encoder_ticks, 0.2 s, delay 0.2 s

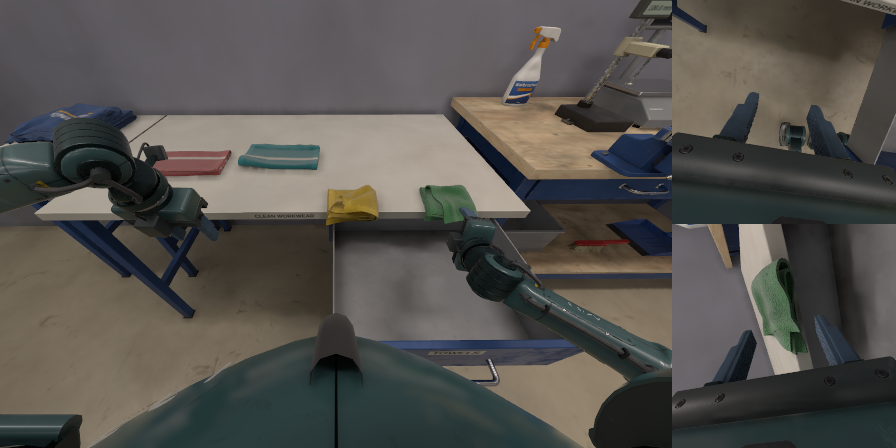R joints 11 56 -37 125 -17 -66 -15, 498 -311 850, 91 -23 -34, -35 3 -94, 69. L joints 89 71 -84 128 -100 86 55, 404 276 924, 27 0 -96, -2 -100 0, 57. Torso joints 325. Base. Head 0 46. Camera 110 0 1254, 70 0 -72, 0 -100 0
2172,2687,1625,3474,1855,1299,1876,69,3060,2860,1098,3505,913,3024,2679,57,325,0,0,2048,2048,2569

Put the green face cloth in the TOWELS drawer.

2207,2665,1619,3415,1868,1336,1855,69,3060,2860,1098,3505,913,3024,2679,57,325,0,0,2048,2047,2569
